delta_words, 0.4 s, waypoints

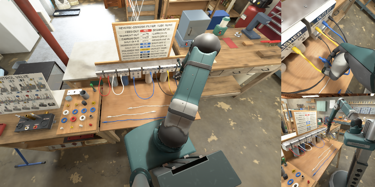R 300 758 613, -55 83 5, 83 53 17, 1, tips 19 34 107, 19 55 109, 7 45 63. Base. Head -18 58. Camera 980, 0 85 53, 100 0 0

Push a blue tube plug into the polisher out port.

R right 6 down 22 away 68 tipnear 5 cw 7 tipleft 3 close 1t501519489i504481486m500500500 B500500500
